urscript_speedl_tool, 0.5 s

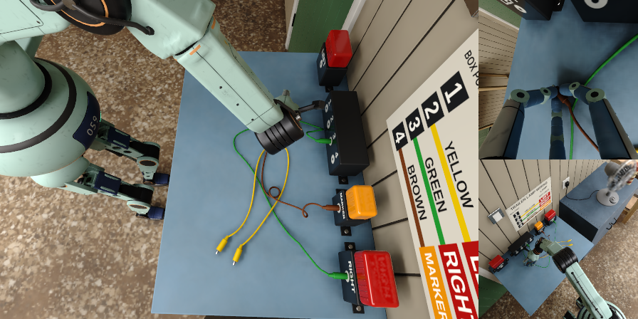R 123 609 413, 19 71 68, -18 70 -69, 7, tips 0 -10 143, 12 4 144, -12 4 144. Base. Camera 628, 0 92 39, 100 0 0

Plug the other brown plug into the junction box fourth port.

speedl(in_tool([0.031, -0.002, -0.055, 0.00, 0.44, 0.44]), a=5)
rq_move(255)
set_thumb([0.000, 0.000, 0.000])
set_index([0.000, 0.000, 0.000])
set_middle([0.000, 0.000, 0.000])
set_base([0.000, 0.000, 0.000])
